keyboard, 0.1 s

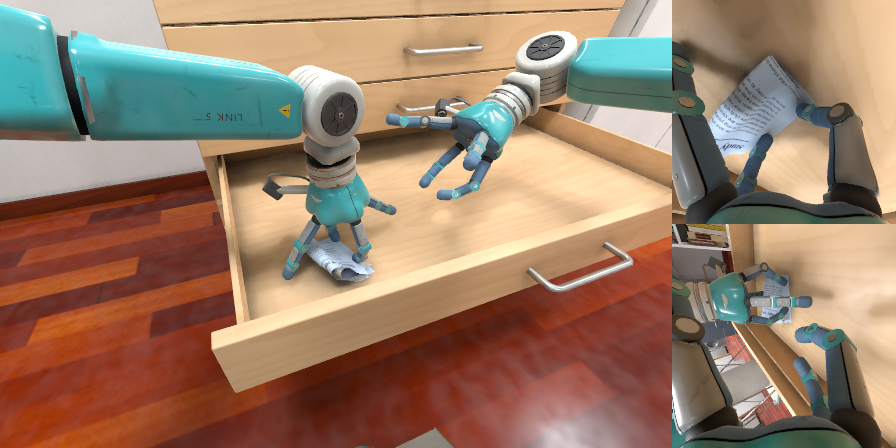R 138 222 368, -71 59 -39, 71 57 -41, 114, tips 0 -102 102, 24 0 123, 0 25 123, -101 0 104. L 14 312 326, 14 99 6, -58 3 82, 39, tips 0 26 122, 97 0 107, 0 -27 124, -96 0 109. Camera 607, 0 64 77, 100 0 0

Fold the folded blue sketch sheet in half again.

-
